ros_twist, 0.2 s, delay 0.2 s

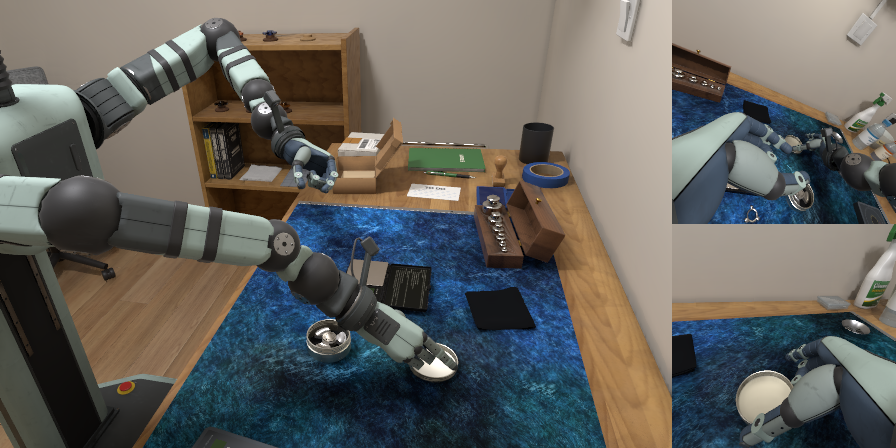R 755 -86 43, 43 49 -76, 75 -66 0, 61, tips 13 -11 103, 13 89 104, 5 37 63, -9 34 56. L 552 78 214, 16 -95 -27, -94 -23 24, 15, tips 13 -20 105, 13 -59 105, 6 -36 62, -9 -34 55. Camera 771 -644 562, -22 84 -49, 97 22 -5

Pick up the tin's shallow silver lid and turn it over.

right_twist: {linear: {x: 0.002, y: 0.003, z: -0.002}, angular: {x: 0.00, y: 0.00, z: 0.00}}
right_gripper: {position: 0.061}
right_thumb: {thumb_x: 0.000, thumb_y: 0.000, thumb_z: 0.000}
right_index: {index_x: 0.000, index_y: 0.000, index_z: 0.000}
right_middle: {middle_x: 0.000, middle_y: 0.000, middle_z: 0.000}
right_ring: {ring_x: 0.000, ring_y: 0.000, ring_z: 0.000}
left_twist: {linear: {x: 0.000, y: 0.000, z: 0.000}, angular: {x: 0.00, y: 0.00, z: 0.00}}
left_gripper: {position: 0.015}
left_thumb: {thumb_x: 0.000, thumb_y: 0.000, thumb_z: 0.000}
left_index: {index_x: 0.000, index_y: 0.000, index_z: 0.000}
left_middle: {middle_x: 0.000, middle_y: 0.000, middle_z: 0.000}
left_ring: {ring_x: 0.000, ring_y: 0.000, ring_z: 0.000}
